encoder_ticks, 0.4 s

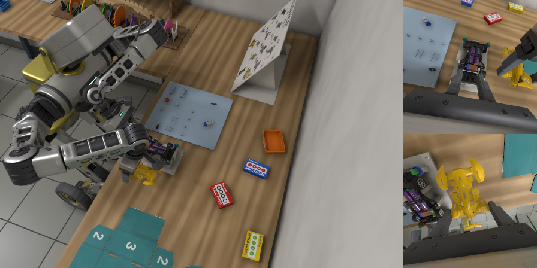R joints 128 42 -116 97 -55 96 -137, 405 -207 80, -19 -1 -98, 9 -100 -1, 83. L joints 124 -6 -94 107 83 -92 118, 361 -90 88, 67 6 -74, 8 -100 0, 33. Torso joints 176. Base. Camera 784 -617 1034, -20 54 -82, 91 41 5
3503,2524,725,3150,1423,3139,493,83,3464,1976,980,3271,2997,998,3387,33,176,0,0,2048

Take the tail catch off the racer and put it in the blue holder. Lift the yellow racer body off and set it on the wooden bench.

3459,2567,686,3191,1362,3081,474,77,3356,2062,1055,3030,3216,972,3080,33,175,0,0,2048
